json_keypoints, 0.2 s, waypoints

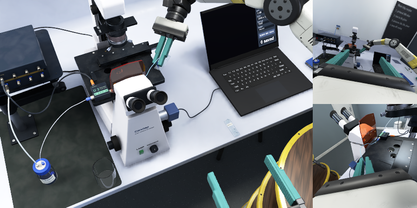R 747 -178 1009, 5 88 -48, 100 -5 0, 8. L 428 215 1212, 60 -79 -9, -79 -61 4, 110. Camera 492 513 1791, 21 -55 -81, -93 -36 0
{"right": {"points": [741.4, -283.1, 1066.5, 732.8, -177.0, 1009.4, 760.9, -178.4, 1009.4]}, "left": {"points": [355.5, 310.6, 1223.7, 375.9, 176.0, 1214.8, 479.2, 254.7, 1209.9]}}

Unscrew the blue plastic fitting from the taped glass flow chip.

{"right": {"points": [746.7, -283.0, 1072.9, 734.7, -176.9, 1016.7, 760.1, -177.0, 1016.8]}, "left": {"points": [355.4, 310.7, 1223.6, 375.8, 176.0, 1214.7, 479.2, 254.7, 1210.0]}}
